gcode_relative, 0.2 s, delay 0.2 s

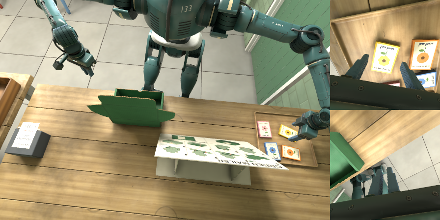R 375 -305 172, 0 0 -100, -17 -98 0, 12. L 354 671 45, 0 0 -100, 97 -23 0, 74. Base. Camera 745 136 829, -39 -9 -91, -26 97 2

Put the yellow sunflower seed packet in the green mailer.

T2 G91 G1 X-0.1 Y0.1 Z-9.4
